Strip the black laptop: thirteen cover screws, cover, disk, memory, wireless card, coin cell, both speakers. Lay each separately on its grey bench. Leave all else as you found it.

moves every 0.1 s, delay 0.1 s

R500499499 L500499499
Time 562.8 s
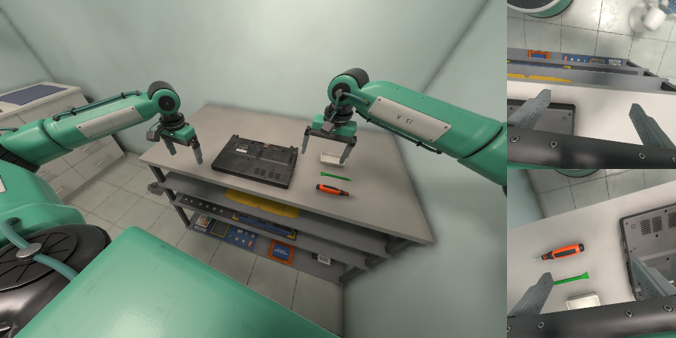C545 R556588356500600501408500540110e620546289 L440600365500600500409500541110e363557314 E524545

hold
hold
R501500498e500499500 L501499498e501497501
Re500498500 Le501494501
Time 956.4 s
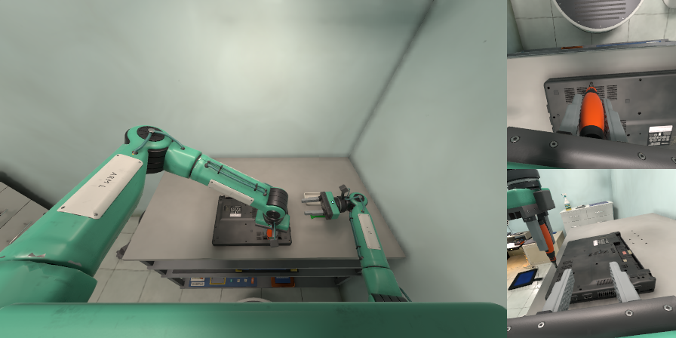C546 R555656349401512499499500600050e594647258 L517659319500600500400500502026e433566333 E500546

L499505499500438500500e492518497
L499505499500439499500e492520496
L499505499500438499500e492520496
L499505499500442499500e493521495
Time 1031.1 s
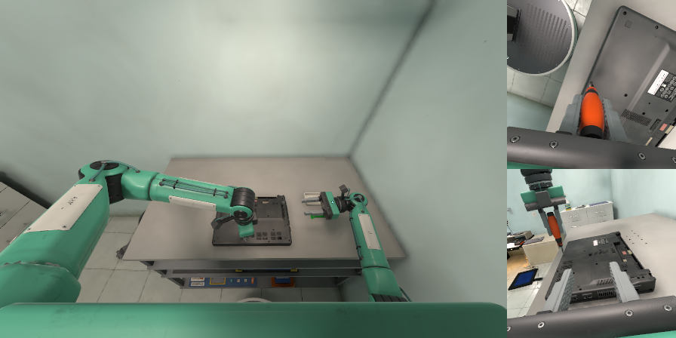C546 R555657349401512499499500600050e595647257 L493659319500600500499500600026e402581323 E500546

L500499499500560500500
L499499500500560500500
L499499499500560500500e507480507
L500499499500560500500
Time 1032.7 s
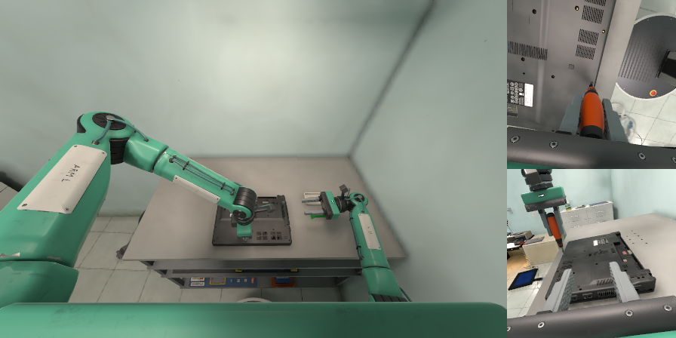C546 R555656349401512499499499600050e595647258 L493659319499600500509500400026e414556331 E500546

L499505499500441499500
L499505499500439499500
L499505499500438500500e491519496
L499505499500438500500
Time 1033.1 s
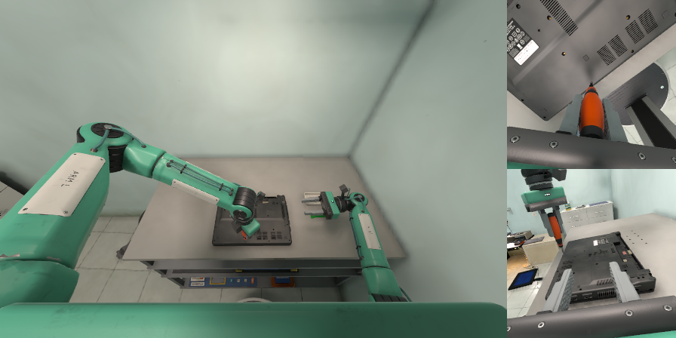C546 R555656349401512499499499600050e595647258 L493659319500600500581500441026e410563329 E500546

L499505499500438500500
L499505499500437499500
L498505499500438499500
L499505499500438499500
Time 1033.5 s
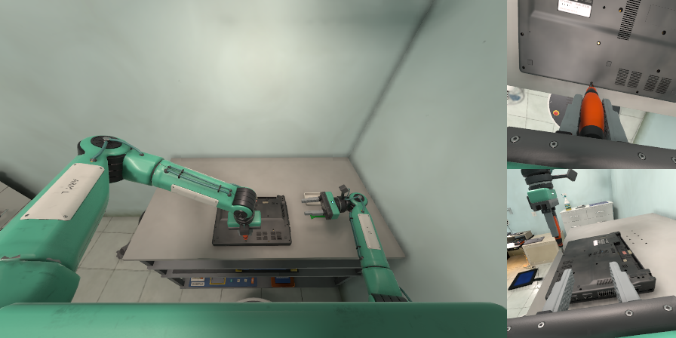C546 R555657349401512499499499600050e595647258 L493659319500600500596500526026e406572327 E500546

L499505499500438500500e493521493
L499504499500438500500
L499505499500438500500
L499505499500438500500
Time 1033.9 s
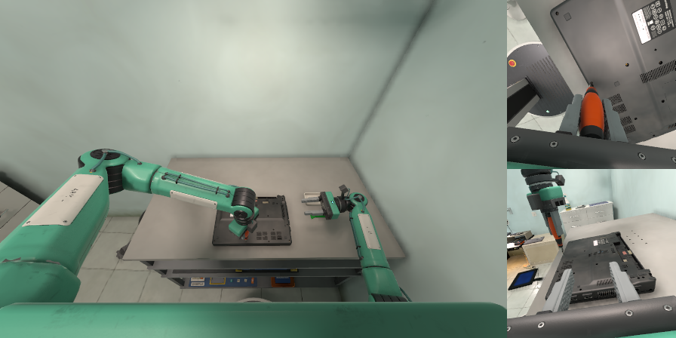C546 R555657349401512499499499600050e595647258 L493659319500600500540500592026e403580324 E500546

L499505499500438499500
L498505499500438499500e494523489
L499505499500439500500e496522490
L499505499500438500500e496523489
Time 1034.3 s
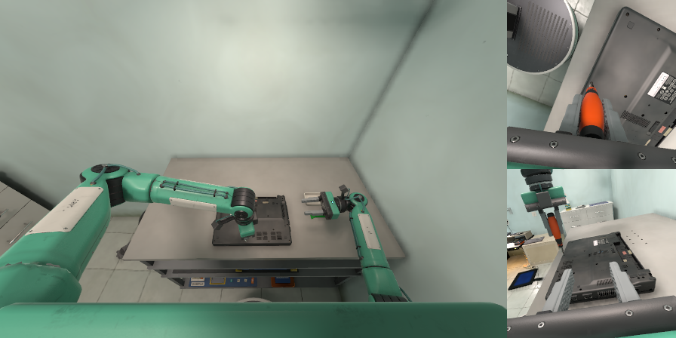C546 R555657349401512499499499600050e595647258 L493659319500600500454500589026e401589320 E500546

L499505499500438500500
L499505499500438499500
L499505499500437499500
L499505499500437500500e498525485
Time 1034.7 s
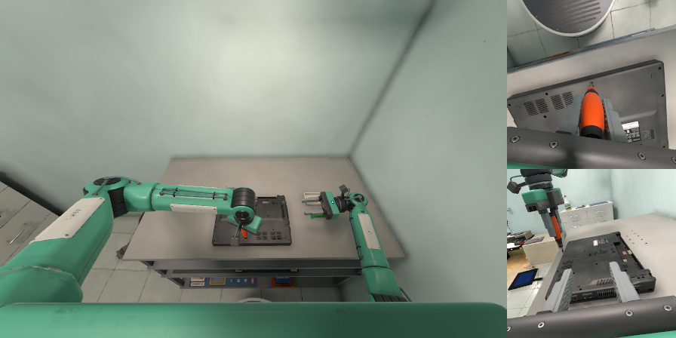C546 R555657349401512499499499600050e595647258 L493659319500600500402500519026e400599315 E500546

L499505499500439500500e500523486
L499505499500439500500e500525485
L499505499500438500500e501527483
L499504499500442500500e502525483
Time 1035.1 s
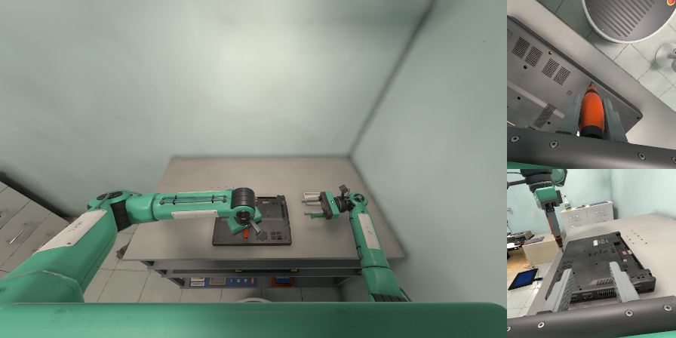C546 R555657349401512499499499600050e595647258 L494659319500600500424500435026e401609309 E500546

L498502499500463500500
L498501499500485500500
L499500499
L499499499
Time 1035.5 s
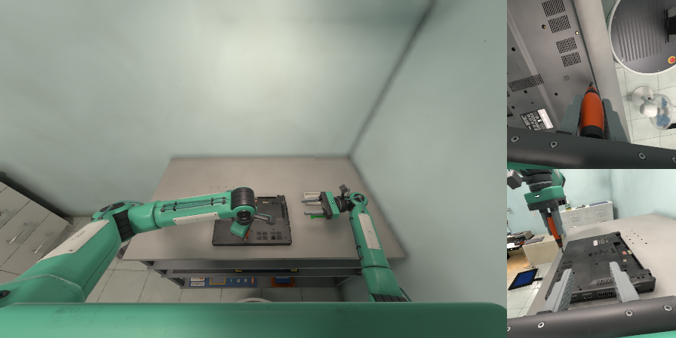C546 R555657349401512499499500600050e595647258 L493659319500600500458500409026e402612306 E500546

L499496499
L499492499
L499489499
L499489499
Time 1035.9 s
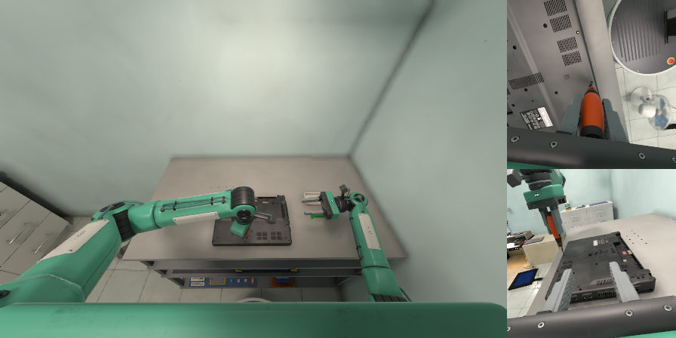C546 R555657349401512499499500600050e595647257 L493657319500600500459500409026e402612307 E500546

L499491499
L499493499
L499495499
hold
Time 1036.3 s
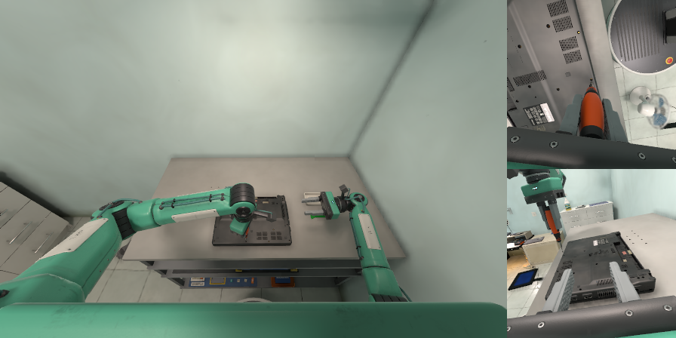C546 R555657349401512499499500600050e595647257 L493653319500600500459500409026e402611307 E500546

L500499499
hold
L499499500501502500500
L494497506502510500500
L487495514504521501500
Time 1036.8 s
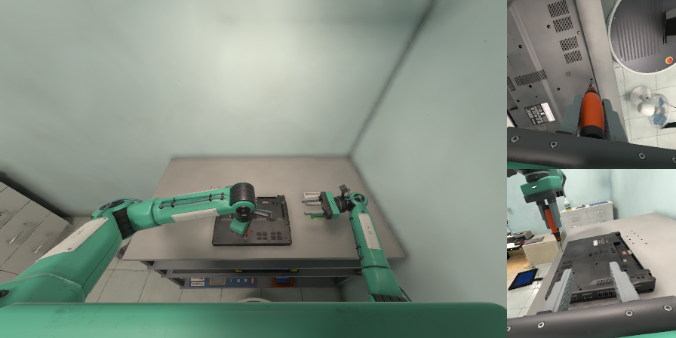C546 R555657349401512499499500600050e595647257 L493653319500600501456500410026e401610308 E500546

L479496524506534503500e482473509
L473497532507545505500e478466510
L470499535508550507500e475465506
L469500536508551507500e474467502
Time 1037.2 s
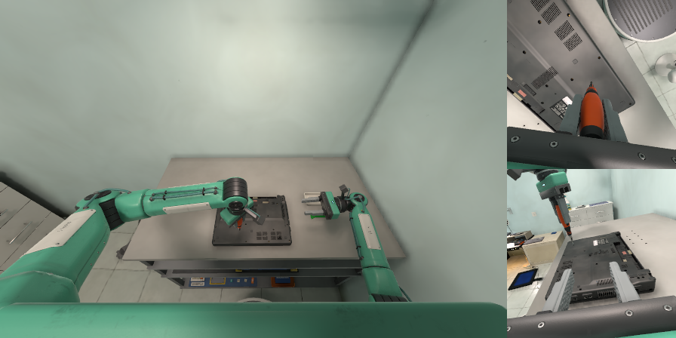C546 R555657349401512499499500600050e595647257 L484652331497599511416503447026e392597311 E500546

L469500536508551508500e473470498
L468500536508551509500e474471496
L469500536508550512500e479472497
L470500537508549515500e485474499
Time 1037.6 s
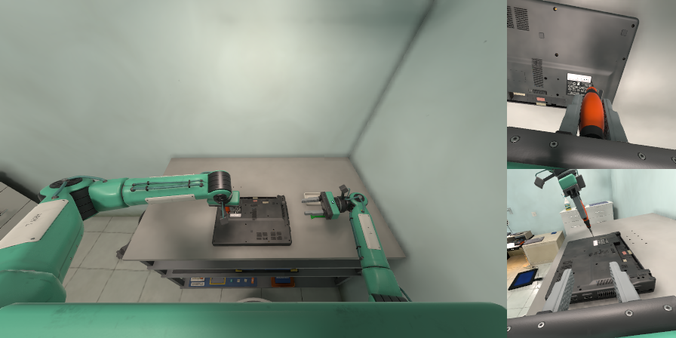C546 R555657349401512499499499600050e595647257 L470653347498597524402493519026e381584310 E500546

L470500537508549517500e488473500
L470501537509549518500e488476498
L469503536508547518500e488480496
L470507533508544517500e489484495
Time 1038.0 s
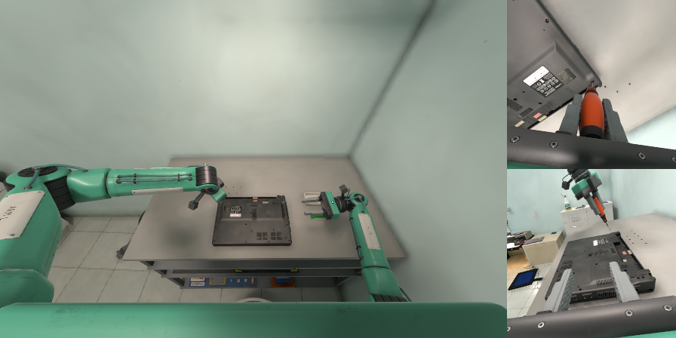C546 R555657349401512499499500600050e595647257 L457654363497592538444467576026e376574308 E500546

L476516527506535514500e495492498
L483524521505526511500e502502501
L490523514504517508500e505505503
L494518508502510505500e505505503
